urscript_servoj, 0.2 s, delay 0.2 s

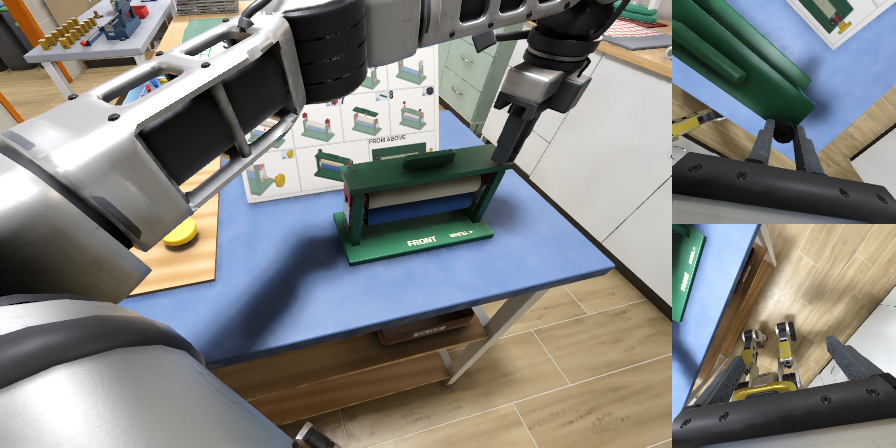R joints 129 50 -94 124 -54 98 -105, 297 -168 1120, 0 0 -100, 0 -100 0, 110. L joints 98 2 -86 46 -87 98 -64, 562 26 1025, 0 0 -100, 95 -31 0, 26. Torso joints 397. Base. Head 32 47. Camera 107 43 1269, 58 36 -73, 53 -85 0
servoj([2.2535, 0.8799, -1.6358, 2.1685, -0.9489, 1.7038, -1.8243]) # right
rq_move(0) # right
servoj([1.7041, 0.0300, -1.5008, 0.7996, -1.5270, 1.7156, -1.1133]) # left
rq_move(194) # left
set_torso([0.397])
set_base([0.000, 0.000, 0.0000])
set_head([0.5588, 0.8215])

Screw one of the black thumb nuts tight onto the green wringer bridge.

servoj([1.6984, 0.0317, -1.4918, 0.8035, -1.5319, 1.7102, -1.9682]) # left
rq_move(224) # left
set_base([0.000, 0.000, -0.0002])
